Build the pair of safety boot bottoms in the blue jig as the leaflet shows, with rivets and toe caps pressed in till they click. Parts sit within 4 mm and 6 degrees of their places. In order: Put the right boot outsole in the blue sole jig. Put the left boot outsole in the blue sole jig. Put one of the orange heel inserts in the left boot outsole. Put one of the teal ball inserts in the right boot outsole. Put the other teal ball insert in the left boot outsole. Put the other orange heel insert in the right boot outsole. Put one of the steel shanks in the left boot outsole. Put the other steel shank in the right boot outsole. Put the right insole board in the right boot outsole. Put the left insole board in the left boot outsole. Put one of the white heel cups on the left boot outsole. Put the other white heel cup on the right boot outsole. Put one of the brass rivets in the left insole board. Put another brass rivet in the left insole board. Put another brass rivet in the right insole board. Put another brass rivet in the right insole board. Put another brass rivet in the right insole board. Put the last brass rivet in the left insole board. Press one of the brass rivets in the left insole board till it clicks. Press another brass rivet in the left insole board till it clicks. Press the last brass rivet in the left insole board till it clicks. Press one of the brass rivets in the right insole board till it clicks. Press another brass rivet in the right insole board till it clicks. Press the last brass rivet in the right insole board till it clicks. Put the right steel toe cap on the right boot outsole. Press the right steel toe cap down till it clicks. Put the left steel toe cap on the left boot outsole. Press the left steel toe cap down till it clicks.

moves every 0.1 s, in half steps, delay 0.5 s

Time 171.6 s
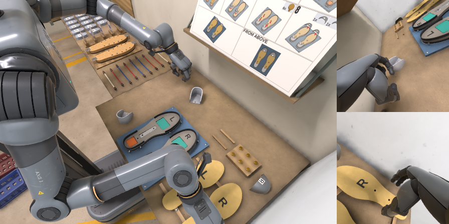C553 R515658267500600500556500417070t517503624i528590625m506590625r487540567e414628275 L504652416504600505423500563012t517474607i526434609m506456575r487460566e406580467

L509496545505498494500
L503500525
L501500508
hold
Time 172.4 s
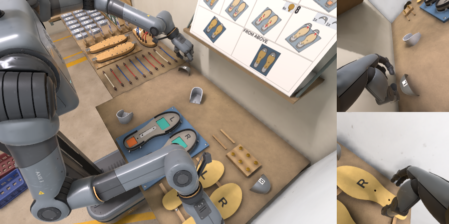C553 R516658267500600500556500417070t517503624i528590625m506590625r487540567e414628275 L511649448516598515421503561012t517474607i526434609m506456575r487460566e401576470

R519524510
R523534515
R517538510
R509534505
R502526502
R500518500
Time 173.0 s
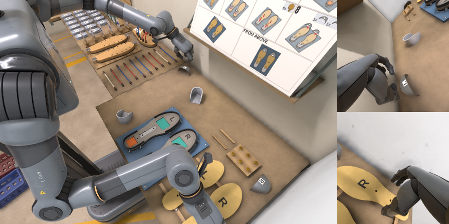C553 R517659268500600500556500417070t517503624i528590625m506590625r487540567e415628276 L511649448516598516421503561012t517474607i526434609m506456575r487460566e401576470

R500510500
hold
R500506500
hold
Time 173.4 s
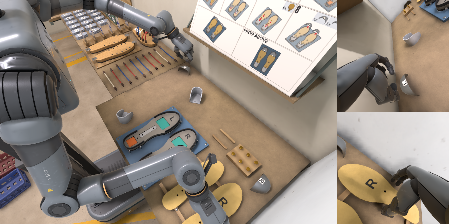C553 R520667270499600500555500417070t517503624i528590625m506590625r487540567e418630278 L511649448516598516421503561012t517474607i526434609m506456575r487460566e401576470

Rt500503500i500497500m500497501
R500500500t500505500i499495500m500495500
R500496500i499495500
Rt500505500i500495500m500495500
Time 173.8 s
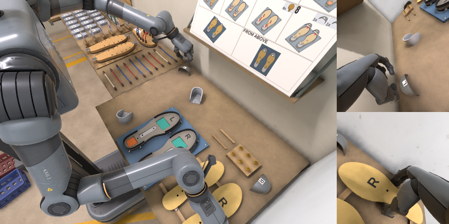C553 R520669270500600500555500417070t517504624i528590625m506590624r487540567e417630278 L510649448516598515421503561012t517474607i526434609m506456575r487460566e401576470

Rt500505500i500495500m500495500
Ri500495500m500495500
Rt500499500i500499500m500495500
Rt500499500m500495500
Rm500495500
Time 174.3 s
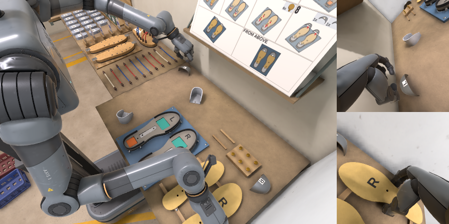C553 R521668270500600500555500417061t517508624i527585625m506586624r487540567e417630278 L511649448516598516421503561012t517474607i526434609m506456575r487460566e401577470

Rm500495500
Rt500504500i500498500m500499500r500500499
Rt500510500i500496500m500499500r500500498
Rt501515499i500494500m500496499r500500497
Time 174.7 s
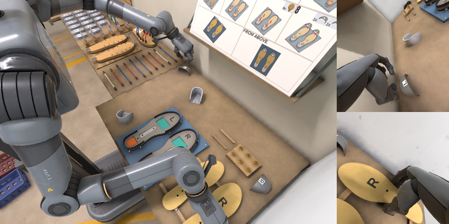C553 R520668270500600500555500417055t517510624i527583625m506580624r487540567e417630278 L511649448516598516421503561012t517474607i526434609m506456575r487460566e401577470

Rt501514499r500500497
R500498500t501514499i499492499m500492498r500500497 L500498500
R500492500r500500497e501488494 L500492500e502488500
R500478500r500500497e501474494 L500478500e502474500
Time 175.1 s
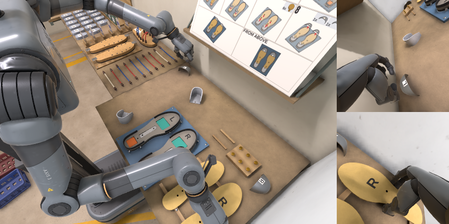C553 R521668270500600500555500417054t517508624i527582625m506577625r487540567e417630278 L511649448516598516421503561012t517474607i526434609m506456575r487460566e401576470

R498464500r500500497e500464498 L500464500e500464500
R498454500e502460500 L498454500e498458502
R498448500r500501497e502458500 L498448500e498454502
R500452500e502458500 L500452500e500456500
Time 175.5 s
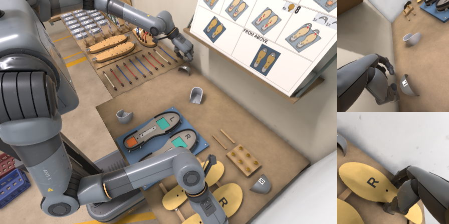C553 R521668270500600500555500417051t517512624i527582625m506578625r487540563e417630278 L511649448516598516421503561012t517474607i526434609m506456575r487460566e401576470

R500456500e502458500 L500458500e500458500
R500460500r500501499e502458500 L500460500e500460500
R500458500e502458500 L500458500e500458500
R500458500e502458500 L500458502e500458500
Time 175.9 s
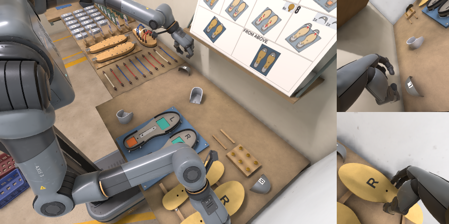C553 R520659270500600500555500417051t517511624i527581624m506577624r487540560e418623278 L511640448516598516421503561012t517474607i526434609m506456575r487460566e401569471

R500460500e500458500 L500460502e500460500
R498460500e500458500 L500460500e500460500
R498462500e500460500 L500464498e500460500
R500472500e500462502 L500472500e502466498
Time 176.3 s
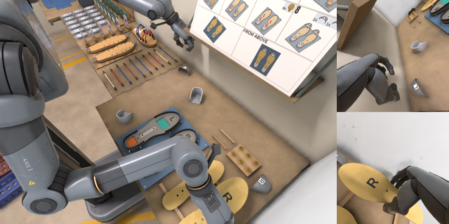C553 R521650270500600500555500417051t517511624i527581624m506577624r487542557e418613278 L511631448516598516421503561012t517474607i526434609m506456575r487460566e401560471

Re500476502 Le500482498
hold
hold
L500498500
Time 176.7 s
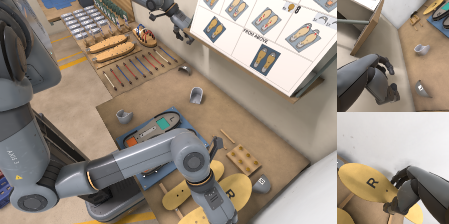C553 R521642270500600500555500417051t517511624i527581624m506577624r487542557e418604278 L511623448516598515420503561012t517474607i526434609m506456575r487460566e401550471

hold
R498498500
R493500507
R486502519
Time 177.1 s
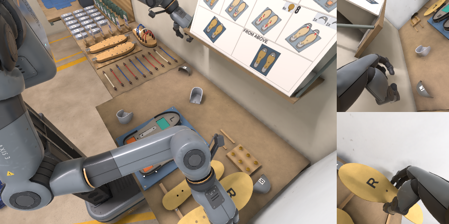C553 R520638270499600500555500417051t517511624i527581624m506577624r487542557e418599278 L511619448516598515421503561012t517474607i526434609m506456575r487460566e401546470

R474508537
R464516554
R456520568
R449520575e467498508
R449522579e473492491
